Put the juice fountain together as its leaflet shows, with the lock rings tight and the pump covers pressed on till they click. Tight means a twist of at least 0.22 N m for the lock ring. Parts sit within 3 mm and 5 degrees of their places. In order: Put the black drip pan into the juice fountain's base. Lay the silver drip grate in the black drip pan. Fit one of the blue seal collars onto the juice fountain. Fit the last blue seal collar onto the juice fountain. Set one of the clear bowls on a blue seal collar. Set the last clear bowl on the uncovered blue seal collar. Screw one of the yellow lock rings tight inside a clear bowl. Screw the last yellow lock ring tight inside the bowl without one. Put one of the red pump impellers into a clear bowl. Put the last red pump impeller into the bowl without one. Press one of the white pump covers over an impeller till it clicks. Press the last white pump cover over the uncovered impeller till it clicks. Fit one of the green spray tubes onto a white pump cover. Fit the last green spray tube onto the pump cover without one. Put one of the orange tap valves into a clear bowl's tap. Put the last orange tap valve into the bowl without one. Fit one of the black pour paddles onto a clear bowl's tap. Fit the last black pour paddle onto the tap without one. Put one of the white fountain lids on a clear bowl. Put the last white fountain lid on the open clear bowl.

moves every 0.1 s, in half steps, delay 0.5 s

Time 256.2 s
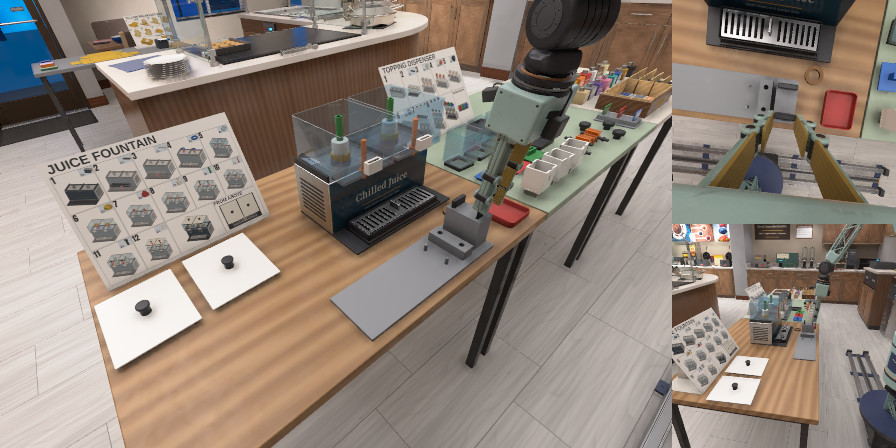C538 R576603402492599512579500562041e610426328

R466426558
R458430567
R458430570
R459428569
R458430567
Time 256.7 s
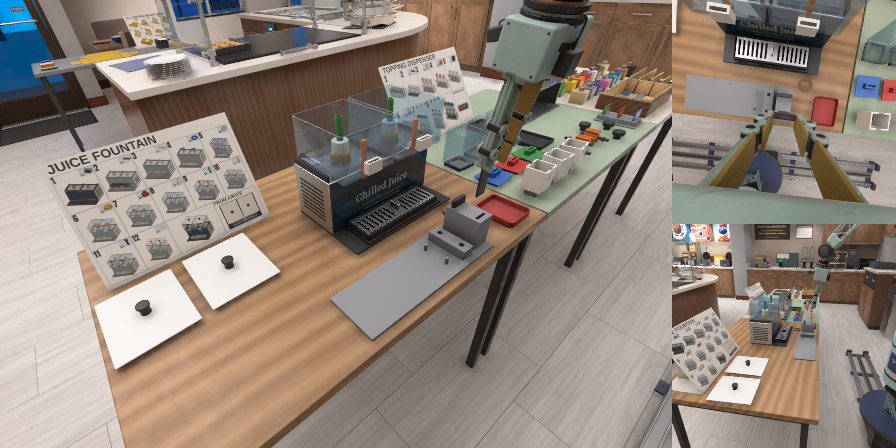C538 R574579406492599511579500562041e615418314

R456430568
R456432568
R459440566
R462458563
R470494548
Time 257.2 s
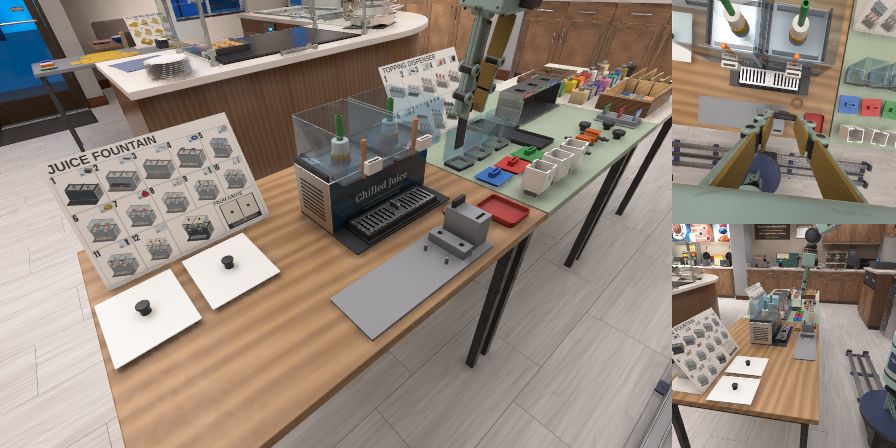C538 R563558424492599510579500562041e612420318

R480532531
R491560516
R497570505
R500564500
R500552500
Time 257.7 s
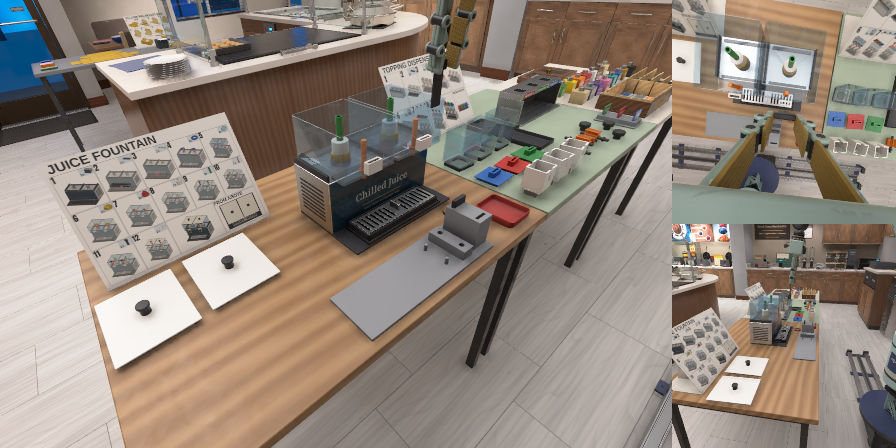C538 R554543439493599510579500562041e607426328

R500534500
R500522500
R500508500
hold
hold
